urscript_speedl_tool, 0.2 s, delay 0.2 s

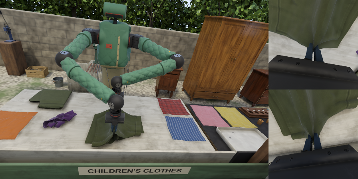R -46 650 628, -1 100 1, 100 0 9, 8. L -67 641 856, 0 100 0, -100 0 -9, 7. Base. Camera 1565, 6 48 87, 99 -12 0

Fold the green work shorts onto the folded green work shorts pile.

speedl(in_tool([0.016, 0.005, 0.069, 0.00, 0.00, 0.00]), a=5) # right
rq_move(244) # right
speedl(in_tool([0.000, 0.000, 0.000, 0.00, 0.00, 0.00]), a=5) # left
rq_move(238) # left
set_base([0.000, 0.000, 0.00])
